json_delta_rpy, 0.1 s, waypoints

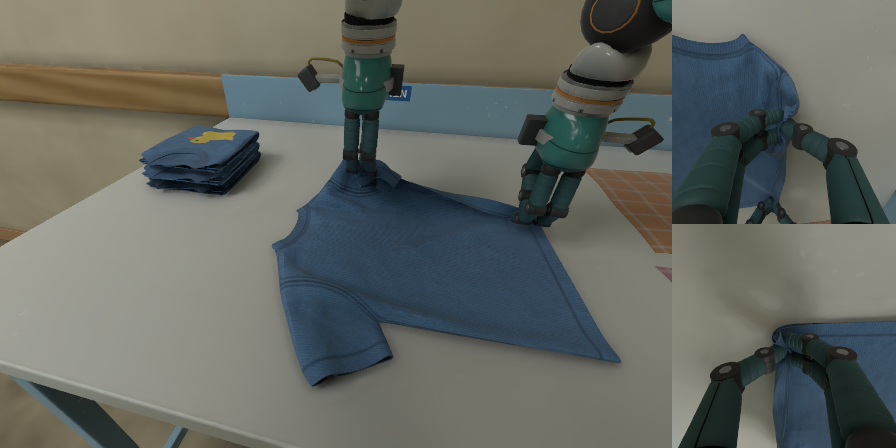R 600 -145 825, 15 0 -99, -99 -1 -15, 0, tips 0 -5 142, 12 7 144, -12 8 144. L 603 85 869, 14 0 -99, 99 1 14, 0, tips 0 5 142, 12 -8 144, -12 -5 144. Base. Head 14 35. Camera 193 22 1055, 79 20 -58, 25 -97 0

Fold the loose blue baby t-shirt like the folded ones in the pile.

{"right": {"position": {"x": -2.4, "y": 1.4, "z": 0.0}, "thumb": {"thumb_x": 0.0, "thumb_y": 23.3, "thumb_z": -15.3}, "index": {"index_x": 0.0, "index_y": -20.7, "index_z": -11.0}, "middle": {"middle_x": 0.0, "middle_y": -20.1, "middle_z": -10.4}}, "left": {"position": {"x": -15.8, "y": 1.1, "z": 0.0}, "rotation": {"roll": -0.1, "pitch": 0.2, "yaw": 0.0}, "thumb": {"thumb_x": 0.0, "thumb_y": -23.8, "thumb_z": -16.1}, "index": {"index_x": 0.0, "index_y": 21.6, "index_z": -11.2}, "middle": {"middle_x": 0.0, "middle_y": 18.6, "middle_z": -10.2}}, "base": {"forward": 0.4, "left": 0.4, "turn_left": 0.0}, "head": {"pan": -0.6, "tilt": -0.1}}
